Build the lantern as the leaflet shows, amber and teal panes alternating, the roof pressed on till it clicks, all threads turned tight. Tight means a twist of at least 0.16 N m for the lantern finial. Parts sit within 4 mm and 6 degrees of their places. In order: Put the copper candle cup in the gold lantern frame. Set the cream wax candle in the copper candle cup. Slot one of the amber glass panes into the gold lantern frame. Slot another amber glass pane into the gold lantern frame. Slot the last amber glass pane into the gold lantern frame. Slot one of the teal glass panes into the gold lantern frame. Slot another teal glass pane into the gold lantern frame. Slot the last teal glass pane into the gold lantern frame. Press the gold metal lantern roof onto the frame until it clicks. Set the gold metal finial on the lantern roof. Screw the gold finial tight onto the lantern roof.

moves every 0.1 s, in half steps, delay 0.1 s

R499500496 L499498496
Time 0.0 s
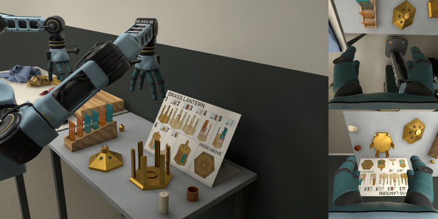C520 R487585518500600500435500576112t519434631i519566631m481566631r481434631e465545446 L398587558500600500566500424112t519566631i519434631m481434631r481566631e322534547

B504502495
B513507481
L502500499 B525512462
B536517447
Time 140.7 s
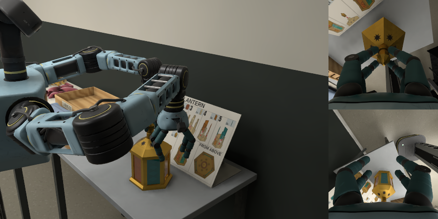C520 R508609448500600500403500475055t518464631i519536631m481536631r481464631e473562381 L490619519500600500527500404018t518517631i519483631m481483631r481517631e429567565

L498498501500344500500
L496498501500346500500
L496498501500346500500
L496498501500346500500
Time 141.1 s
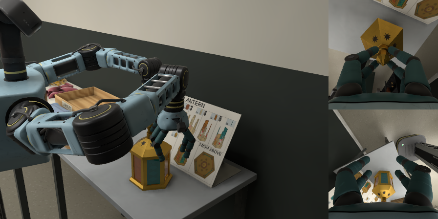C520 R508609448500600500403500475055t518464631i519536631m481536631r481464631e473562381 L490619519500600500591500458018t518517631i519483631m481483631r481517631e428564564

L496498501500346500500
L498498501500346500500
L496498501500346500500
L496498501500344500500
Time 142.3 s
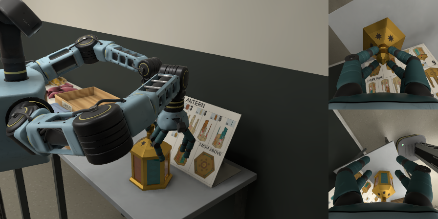C520 R508609448500600500403500475055t518464631i519536631m481536631r481464631e473563381 L490619519500600500462500593018t518517631i519483631m481483631r481517631e427555561

hold
L496500501500496500500
hold
hold
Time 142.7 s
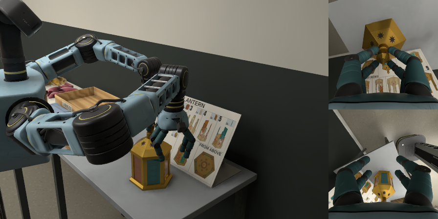C520 R508609448500600500403500475055t518464631i519536631m481536631r481464631e473563381 L490619519500600500453500588018t518517631i519483631m481483631r481517631e427555561

hold
Lt500495500i500505500m500505500r500495500
hold
Lt500495500m500506500r500495500
L498502501500502500500t500495500i500505500m500506500r500495500
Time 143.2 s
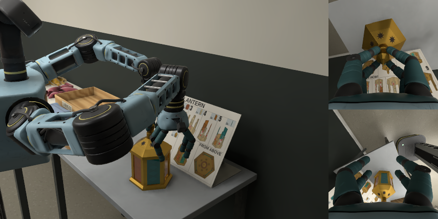C520 R508609448500600500403500475055t518464631i519536631m481536631r481464631e473563381 L490619519500600500453500588011t518513631i519486631m481486631r481513631e427555561

L499504503t500495500i500505500m500506500r500495500
L499506503500506500500t500500499i500499500m500501500r500495500
L497506503500530500500t500492496i500511495m500511494r500489495
L496504501500560500500t500479489i500530482m500530481r500471482
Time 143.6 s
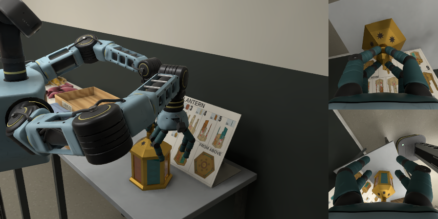C520 R508609448500600500403500475055t518464631i519536631m481536631r481464631e473563381 L490619519500600500455500589007t519511631i519488631m481490632r481510632e427555561

L496502501500598500500t500470480i500543464m500542464r500460465
L496500501500624500500t499470478i500543460m500543460r500459461
L497498503500642500500t498474480i500542461m500541461
L497498503500650500500m500540462
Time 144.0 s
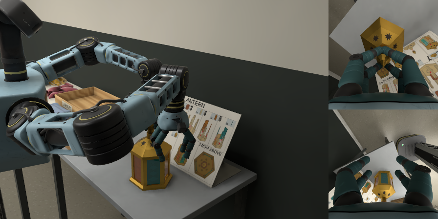C520 R509609448500600500403500475055t518464631i519536631m481536631r481464631e473563381 L490620518500600500505500600000t520502627i519493629m481496629r481505629e427557562

L497498503500654500500t498475482
L498498505500656500500
L498498505500656500500
L498498505500656500500e504512501
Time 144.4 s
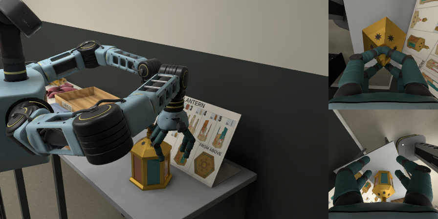C520 R508609448500600500403500475055t518464631i519536631m481536631r481464631e473562381 L490620518500600500578500562000t520502627i519493629m481496629r481505629e428561564

L498498505499654498500i500542462
L499498504501654497500
L499498504501654497500
L499498504501654497500
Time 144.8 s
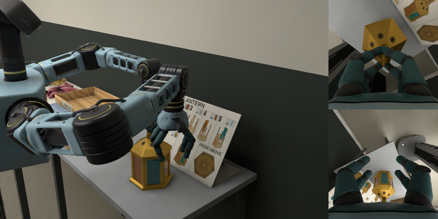C520 R508609448500600500403500475055t518464631i519536631m481536631r481464631e473562381 L490620518500600500598500482000t520502627i519493629m481496629r481505629e428563564

L499498504500656500500
L499498503500656500500
L499498503500656500500
L499498503499654498500
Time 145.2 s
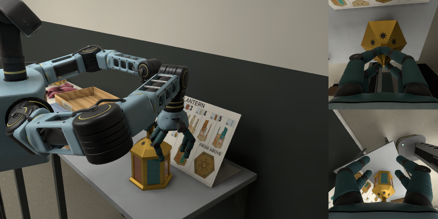C520 R508609448500600500403500475055t518464631i519536631m481536631r481464631e473562381 L490620519499600500542500409000t520502627i519493629m481496629r481505629e429566565

L499498503499654498500
L498498501499654498500
L498498501499654498500t498503504i500501502m500500502r500499502
L498498501500656500500
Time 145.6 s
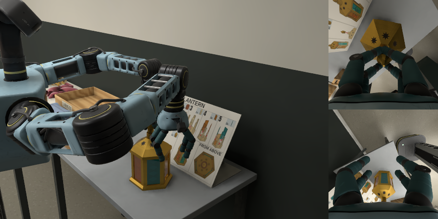C520 R508609448500600500403500475055t518464631i519536631m481536631r481464631e473562381 L490620519500600500470500405000t520502627i519493629m481496629r481506629e429568565

L498500501500656500500t498501503i500502501e500506500
L498504501500656500500t498497499i500510496m500508497r500491496
L498504501500654500500t498483490i500530481m500529481r500470481
L496504501500650500500t498473480i500544463m500542463r500457462
